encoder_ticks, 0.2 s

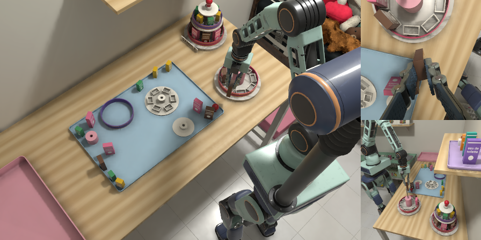R joints -4 30 -5 121 6 29 40, 442 0 166, 1 1 -100, -72 -69 -1, 18. Torso joints 442. Base. Camera -231 583 1374, 44 -22 -87, -43 -90 2
2003,2386,1990,3422,2118,2383,2505,18,442,0,0,2048

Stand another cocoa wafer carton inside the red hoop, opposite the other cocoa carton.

2089,2363,2001,3421,2089,2410,2375,17,442,0,0,2048
